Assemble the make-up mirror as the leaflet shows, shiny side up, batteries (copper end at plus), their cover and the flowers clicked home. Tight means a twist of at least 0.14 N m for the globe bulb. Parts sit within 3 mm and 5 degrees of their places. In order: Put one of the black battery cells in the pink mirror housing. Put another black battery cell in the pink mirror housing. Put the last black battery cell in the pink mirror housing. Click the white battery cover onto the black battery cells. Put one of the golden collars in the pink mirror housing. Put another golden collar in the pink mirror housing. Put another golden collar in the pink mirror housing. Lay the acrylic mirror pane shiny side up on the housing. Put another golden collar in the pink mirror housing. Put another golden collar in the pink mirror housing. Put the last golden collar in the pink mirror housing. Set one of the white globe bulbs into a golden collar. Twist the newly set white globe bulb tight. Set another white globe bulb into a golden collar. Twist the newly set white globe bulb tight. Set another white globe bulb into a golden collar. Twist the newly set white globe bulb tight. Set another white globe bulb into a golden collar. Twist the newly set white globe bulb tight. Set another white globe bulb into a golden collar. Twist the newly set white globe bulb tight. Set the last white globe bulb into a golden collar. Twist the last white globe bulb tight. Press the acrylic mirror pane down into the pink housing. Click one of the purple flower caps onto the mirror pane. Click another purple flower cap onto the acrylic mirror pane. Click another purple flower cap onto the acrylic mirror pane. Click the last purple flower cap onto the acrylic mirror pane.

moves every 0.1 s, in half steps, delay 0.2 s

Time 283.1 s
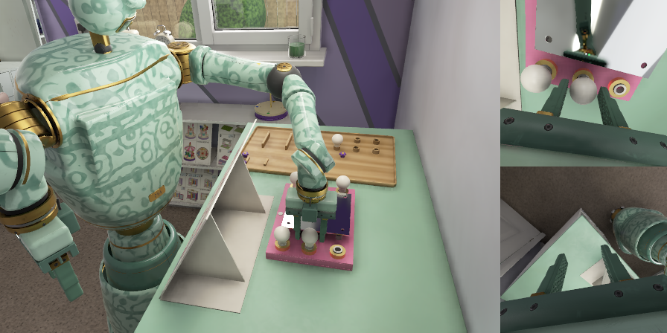C532 R424606344499600500428500569053e353562343 L526658416500600500599500483047e518583485

L498498500500488500500
hold
L500500500500504500500
L500500500500524500500
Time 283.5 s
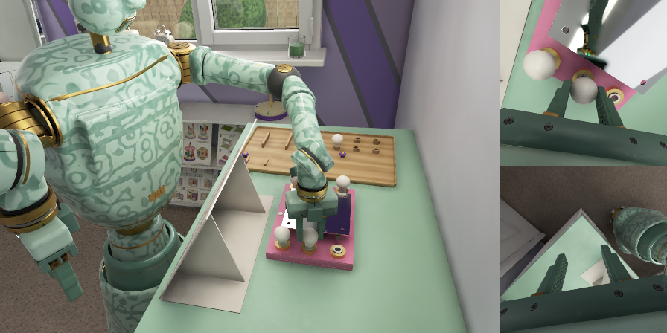C532 R424606344499600500428500569053e353562343 L526658416500600500600500506038e518584486

L500500500500546500500
L500500500500576498500
L500500500498598498500
L500500500498608498500
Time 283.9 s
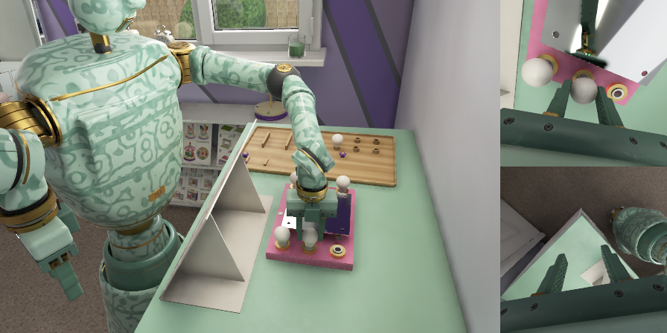C532 R424606344499600500428500569053e353562343 L526658416500600500599500483038e518583485

L500500500498610496500
L500500500498610496500
L500500500498610496500
L500498500496612496500
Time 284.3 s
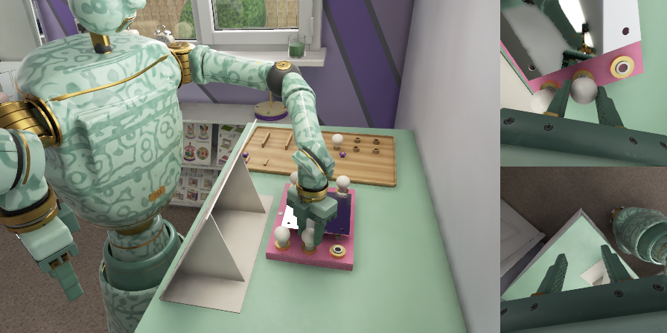C532 R424606344499600500428500569053e353562343 L526658416499600501558501419038e518581485

L500498500496610498500
L500498498496610498500
L500498498496610498500
L500498498496610498500
